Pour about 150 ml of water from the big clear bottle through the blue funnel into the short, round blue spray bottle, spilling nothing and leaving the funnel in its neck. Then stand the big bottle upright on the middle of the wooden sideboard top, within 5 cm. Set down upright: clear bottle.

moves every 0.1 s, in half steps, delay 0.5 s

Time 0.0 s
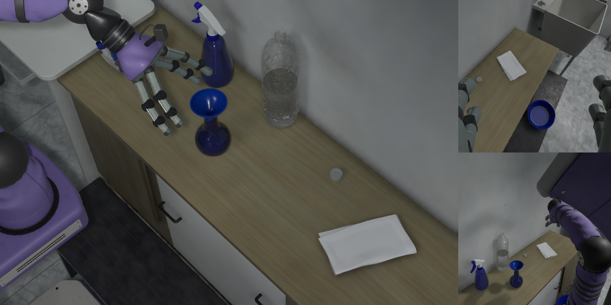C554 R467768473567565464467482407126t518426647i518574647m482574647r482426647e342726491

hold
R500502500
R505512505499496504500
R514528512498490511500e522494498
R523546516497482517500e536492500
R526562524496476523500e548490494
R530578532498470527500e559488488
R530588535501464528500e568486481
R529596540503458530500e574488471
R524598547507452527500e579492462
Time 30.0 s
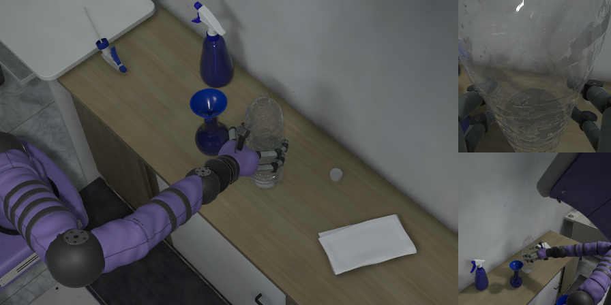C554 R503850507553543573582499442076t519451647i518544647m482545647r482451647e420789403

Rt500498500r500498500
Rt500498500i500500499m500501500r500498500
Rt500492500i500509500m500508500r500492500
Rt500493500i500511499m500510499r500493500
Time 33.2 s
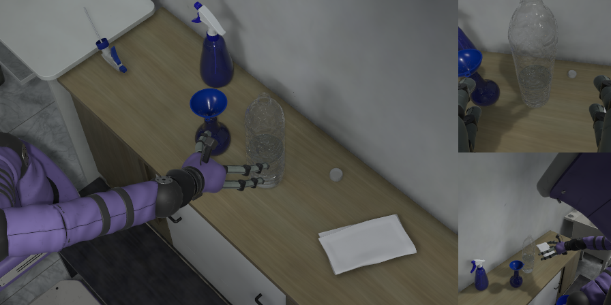C554 R485831482549553569581500442126t519426647i518574647m482574647r482426647e389762401

hold
hold
hold
hold
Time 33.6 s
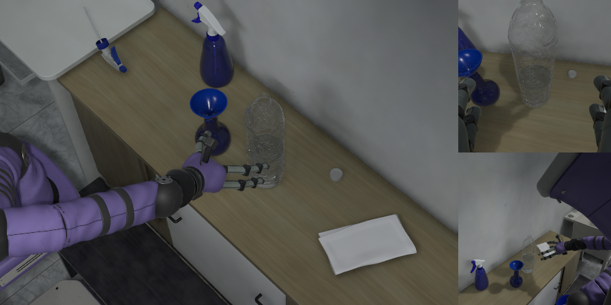C554 R485831482549553569581500442126t519426647i518574647m482574647r482426647e389762401

hold
hold
hold
hold
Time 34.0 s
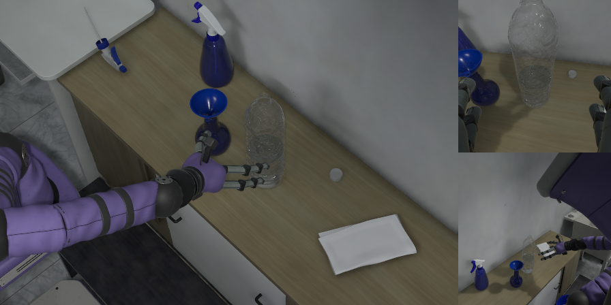C554 R485831482549553569581500442126t519426647i518574647m482574647r482426647e389762401

done
